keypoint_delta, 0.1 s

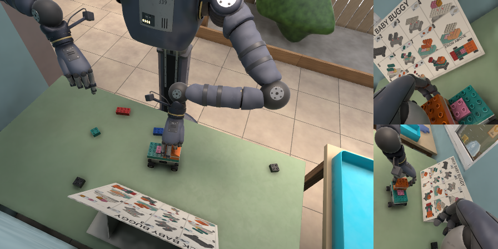R -278 549 539, 0 100 -1, 62 0 -78, 28, tips 15 17 124, 15 76 126, 7 44 74, -10 40 66, -21 39 60. L -14 764 443, -1 100 -1, 14 1 99, 57, tips 15 -7 124, 24 -80 125, 6 -79 125, -10 -43 56, -22 -42 51. Base. Camera 883, 6 81 59, 100 -8 0

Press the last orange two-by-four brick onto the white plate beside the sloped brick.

R500500497498501504503501497t500499500i500501500m500500500r500500500l500500500 L502502499500498489505500517t501487499i499506500m500505499r500500500l500500500 B500500500
